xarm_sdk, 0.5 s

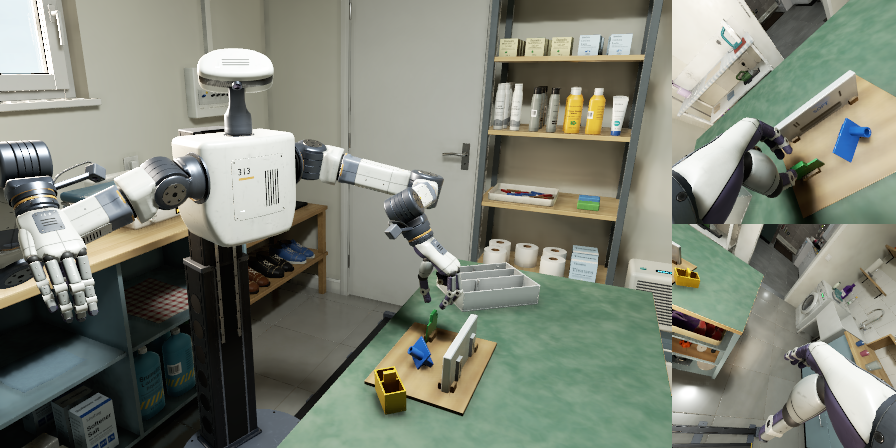R 378 -528 270, 0 0 -100, 100 0 0, 96, tips 15 -12 123, 21 106 124, 4 106 125, -13 107 122, -28 104 102. L 583 147 107, -6 -2 -100, -96 -28 6, 22, tips 15 -28 124, 24 -65 126, 6 -65 125, -10 -40 66, -22 -39 60. Base. Camera 1152 -723 600, -68 67 -30, 70 72 0
right.set_servo_cartesian([377.5, -528.2, 270.4, 180.0, 0.0, 90.0])
right.set_gripper_position(850)
right.move_thumb(14.9, -12.0, 123.1)
right.move_index(21.1, 105.6, 124.2)
right.move_middle(3.9, 106.3, 125.3)
right.move_ring(-12.5, 106.7, 121.6)
right.move_little(-28.1, 104.3, 102.2)
left.set_servo_cartesian([583.5, 146.8, 107.1, 176.3, 0.1, -73.8])
left.set_gripper_position(195)
left.move_thumb(15.1, -28.1, 124.2)
left.move_index(23.8, -65.4, 125.5)
left.move_middle(6.2, -65.0, 125.1)
left.move_ring(-10.0, -40.3, 66.0)
left.move_little(-21.6, -38.7, 59.8)
base.move(0.0, 0.0, 0.0)

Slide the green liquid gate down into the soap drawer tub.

left.set_servo_cartesian([582.0, 145.9, 95.4, 176.5, -0.1, -73.6])
left.set_gripper_position(200)
left.move_thumb(15.2, -27.7, 124.5)
left.move_index(23.1, -65.5, 125.7)
left.move_middle(6.8, -65.4, 125.5)
left.move_ring(-10.0, -40.3, 65.7)
left.move_little(-21.0, -38.5, 60.1)
base.move(-0.1, 0.2, 0.0)
